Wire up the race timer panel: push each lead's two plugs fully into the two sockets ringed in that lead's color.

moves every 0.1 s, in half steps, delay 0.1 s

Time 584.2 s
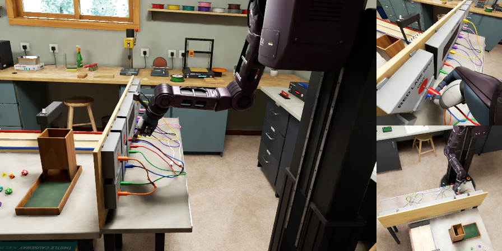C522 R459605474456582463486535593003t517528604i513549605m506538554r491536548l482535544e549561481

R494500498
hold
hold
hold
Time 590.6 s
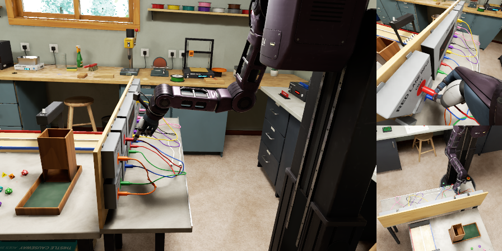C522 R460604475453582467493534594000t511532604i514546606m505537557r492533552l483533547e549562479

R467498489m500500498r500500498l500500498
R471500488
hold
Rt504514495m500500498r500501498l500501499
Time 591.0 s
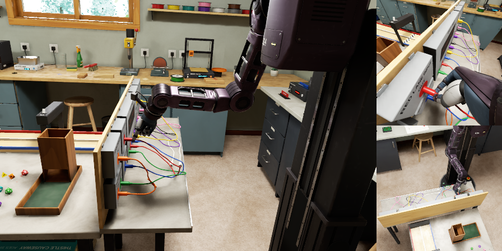C522 R459604475453582467494534594000t510533604i513547606m505537555r492533550l482533545e547562478

hold
hold
R481500491
R490500494
R496500496m500501499r500501499l500501499
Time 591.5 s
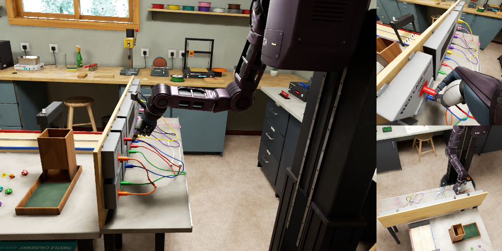C522 R459604475453582467494534594000t510533604i513547606m505537553r492534548l482534544e546562478

R497500497
hold
hold
R494500495r499501500
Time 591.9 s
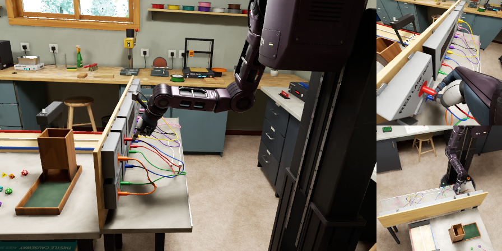C522 R459604475453582467493534594000t511533604i514547606m505538553r492535547l482535543e548562478

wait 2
R497498497t502512496i502485494m500500501e499496510
R501498499t502502498i501495497m500498503r500500501l501499503
R503494500t501492500i499507499m500500505r501498506l501498505
R504488501t501489501i499511500m500499505r501498507l501498506
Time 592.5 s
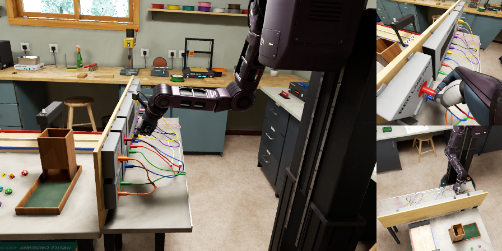C522 R459604475452581467493534594000t511532604i514546606m505537554r491536547l482535543e549562480

R514470505503494503500t501489501i499512500
R526456504507490504500t500494500i499507500m500500502r500500503l500499502
R537454498515482508500t500498500i500502500m500500502l500500501
R543460488519474512500l500500501
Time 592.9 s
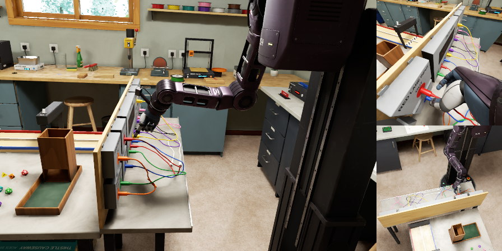C522 R462599476452581467489532594014t513521605i513558605m505537559r492534554l482533549e552561482

R547464480523470513500m500500502
R547464477523470513500m500500502
R545464476525468514500e552482538
R545464479525468514500m500500502e549478541
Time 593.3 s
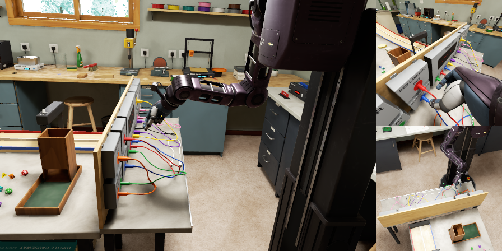C522 R471591473452582470469516594014t512521605i513558605m505537561r492534555l482533550e563559488

R544466480523470513500m500500501e546476538
R543468479522472511500
R532476483518478510500
R522482487512484508500
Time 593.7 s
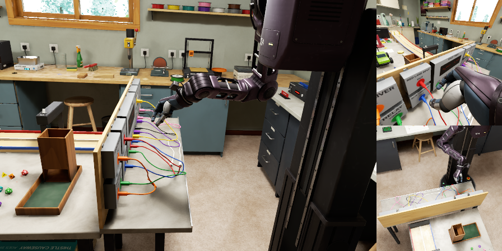C522 R480584470450583473450498586014t512521605i513558605m505536562r492534555l482533550e572555495

hold
R504498496503496500500
R500500497
hold
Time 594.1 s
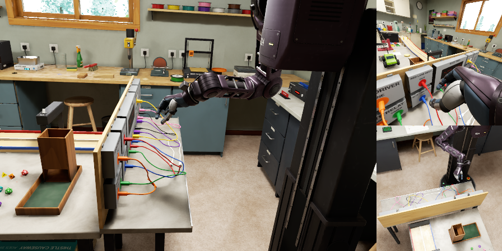C522 R483582468450582474444491582014t512521605i513558605m505536562r492534555l482533550e575553497

hold
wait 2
R497500497
hold
hold
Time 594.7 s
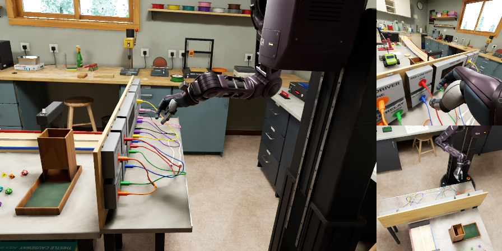C522 R482582468450583474443491582014t512521605i513558605m505536562r492534555l482533550e575553497

hold
R499504499
R499514499e500514503
R499530499e500532503
R500546497e501544501
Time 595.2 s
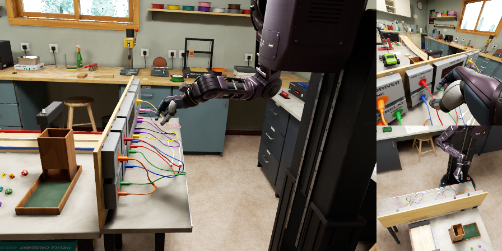C522 R482584468450583474443491582014t512521605i513558605m505536562r492534555l482533550e575554497

R500556497e503546500
R500556497e503546500
R499548499e501544501
R499540499e501542501
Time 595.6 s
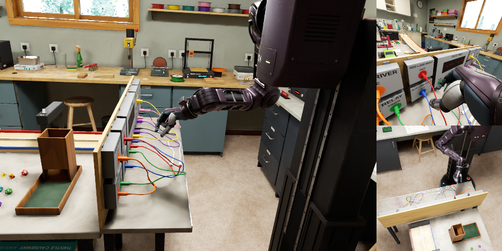C522 R482595468450583474443491582014t512521605i513558605m505536562r492534555l482533550e575563497

R500540497e501542501
R500542497e501542501
R500544497e501542501
R499536499e499542504
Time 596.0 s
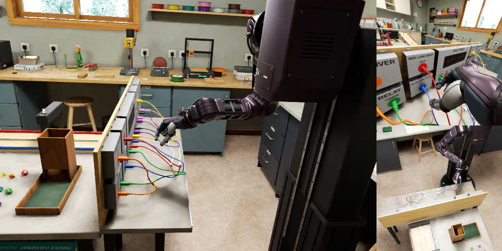C522 R482602468450583474443491582014t512521605i513558605m505536562r492534555l482533550e575572497

R499520499e498534506
R499506499e499516504
Re500502503
hold
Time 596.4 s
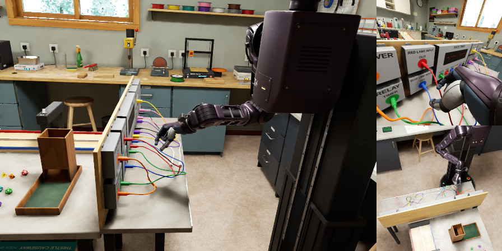C522 R482607468450583474443491582014t512521605i513558605m505536562r492534555l482533550e575578497

hold
hold
B500498500
B500492500
B500483500
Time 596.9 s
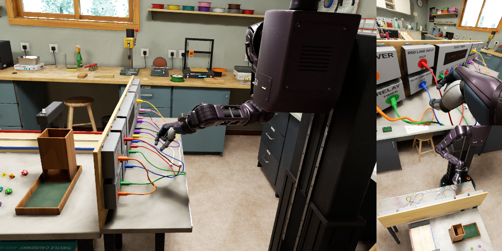C522 R482607468450583474443491582014t512521605i513558605m505536562r492534555l482533550e575578498

B500475500
B500467500
B500460500
B500454500
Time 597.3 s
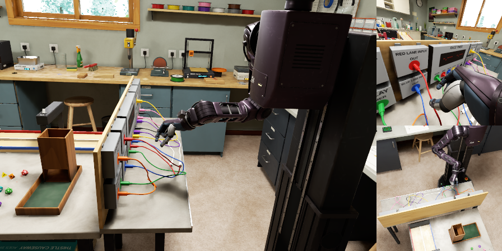C522 R482607478450583475443491582014t512521605i513558605m505536562r492534555l482533550e574578507

B500449500
B500445500
B501441500
B501438500
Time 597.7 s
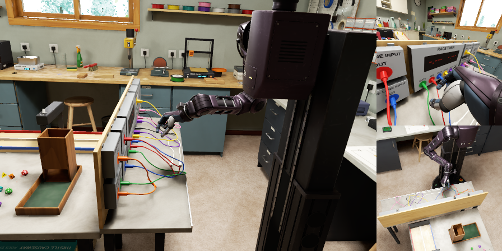C522 R480607500450583474443491582014t512521605i513558605m505536562r492534555l482533550e572578529

B500439500
B500440500
B500440500
B500442500
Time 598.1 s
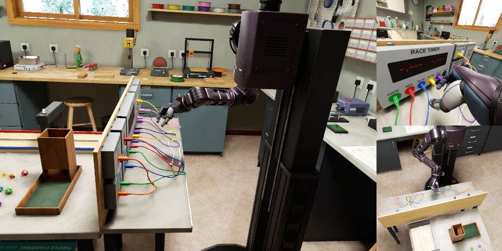C522 R478607526450583474443491582014t512521605i513558605m505536562r492534555l482533550e570578555

B500446500
B501450500
R500500497 B501457500
B500463500
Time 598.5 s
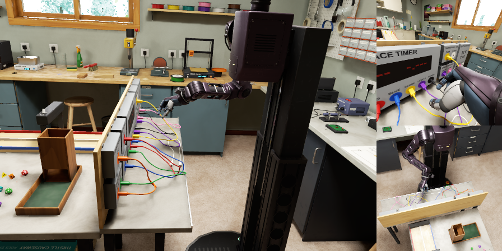C522 R476607550450583474443491582014t512521605i513558605m505536562r492534555l482533550e568578578

B500470500
B500478500
B500486500
B500494500
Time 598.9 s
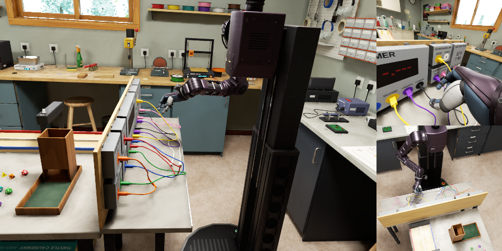C522 R475607563450583474443491582014t512521605i513558605m505536562r492534555l482533550e567578592

hold
hold
R504502493500494500500t500503500i500498500
R511508488500488500500t501508498i501493498m500500499r500500499l500500499
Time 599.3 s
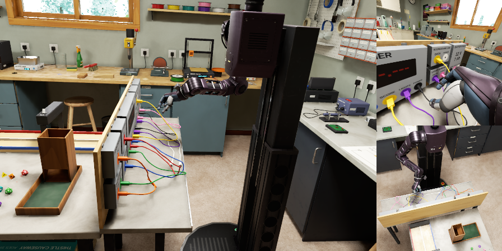C522 R475607564450583474443491582014t512521605i513558605m505536562r492534555l482533550e567578593

R520512475500478500500t500503499i500497499m500501500r499500500l500499500
R527518460500468500500t501507498i501493498m500500499r500500499l500500499
R533520451500462500500t500499500i500501500m500500501r500500501l500500501
R534520450500460500500t500505499i500496499m500500499r500500499l500501499
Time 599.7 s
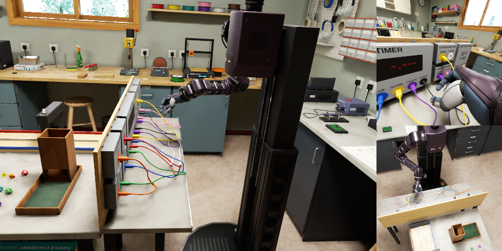C522 R478609560454583468433491573006t513526603i514553604m505537562r492534555l482532550e570576596

R534520450500458500500t501509498i501492498m500500497r500500497l501500498e501474535
R535522451499458499500t501511497i501490497m500500497r500500497l501500498e494476534
R535522451499458499500t499493502i499506502m500500502r500500502l500500501e491478532
R534520450500460500500m500500503r500500502e487484523
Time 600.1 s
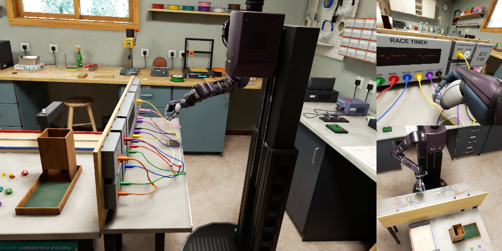C522 R486613549465583456415491551000t514534602i514545602m505537559r492534553l482533548e571571602

R532522448500460500500m500500502
R531528447500460500500m500500501r500500501
R531540442500462500500
R529552437500464500500
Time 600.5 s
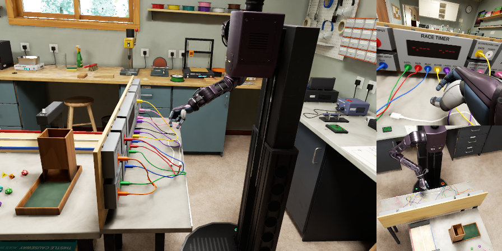C522 R493618539478583448404491526009t512524604i513555605m505537562r492534555l482533550e568569606

R523566438499470499500
R516572440500478497500
R514576443501484499500
R511570448500486500500
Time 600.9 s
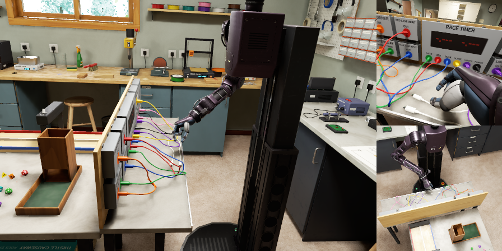C522 R498630527490582444401491505010t512524605i513555605m505537563r492534555l482533550e565574600

R509552460500488500500
R504532474
R502516489
R501508496500498500500
